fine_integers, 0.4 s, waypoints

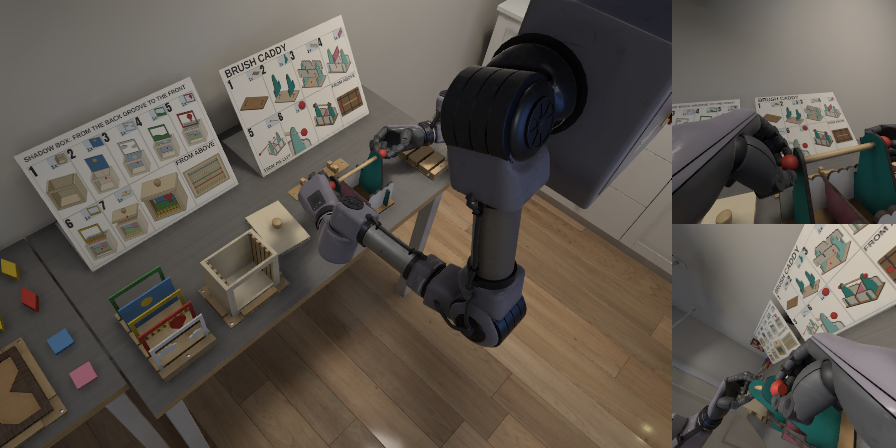R 401 -79 960, -31 95 3, 95 31 -9, 16, tips 14 32 124, 22 63 125, 5 62 124, -12 42 57, -28 39 51. L 404 109 963, 39 -62 -68, -87 0 -50, 15, tips 15 -32 124, 22 -65 125, 5 -60 125, -12 -43 56, -28 -40 51. Base. Camera -137 674 1828, 41 -46 -79, -70 -72 5
40112,-7925,95951,-10031,-12587,-9151,1564,1449,3192,12351,2193,6350,12507,500,6161,12386,-1167,4193,5663,-2755,3928,5120,40369,10902,96271,17840,-21461,12005,1506,1468,-3235,12434,2202,-6454,12528,500,-6027,12491,-1175,-4258,5571,-2772,-4000,5065,0,0,0

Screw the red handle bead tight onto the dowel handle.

39923,-7863,95879,-11856,-4886,-3984,94,1850,5304,11547,2093,5051,12108,500,5285,11994,-1166,4282,5573,-2733,3937,5108,40345,10909,96262,17844,-21458,12020,61,1999,-5926,11337,2004,-4234,11614,500,-5594,12280,-1153,-4176,5623,-2730,-3925,5117,-5,13,0
